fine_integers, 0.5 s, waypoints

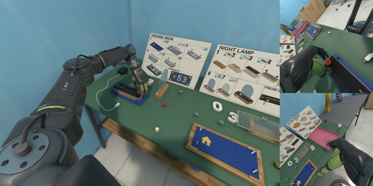R 323 -363 1107, 55 52 -65, 47 -84 -27, 96, tips 15 -12 123, 21 106 124, 4 106 125, -13 107 122, -28 104 102. L 503 393 850, 2 0 -100, 21 98 0, 36, tips 15 -22 124, 24 -74 125, 6 -72 125, -10 -41 60, -22 -40 54. Base. Head 39 41. Camera 86 53 1306, 58 47 -66, 63 -78 0
32303,-36317,110664,-24645,-4769,-9770,9600,1493,-1203,12306,2112,10565,12424,394,10633,12532,-1255,10668,12163,-2816,10436,10223,50345,39306,84972,3264,31082,-39,3588,1523,-2188,12402,2374,-7353,12498,561,-7199,12524,-1042,-4115,6010,-2205,-4027,5447,0,0,0,6776,7211

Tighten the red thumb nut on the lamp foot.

32288,-36299,110677,-24650,-4774,-9775,9600,1492,-1200,12307,2113,10562,12425,393,10631,12533,-1256,10666,12164,-2816,10434,10224,50314,39438,85004,-6243,30632,19,3496,1476,-2167,12403,2374,-7153,12498,661,-7170,12520,-1038,-4045,6433,-2205,-4027,5747,-8,13,2,6770,7212
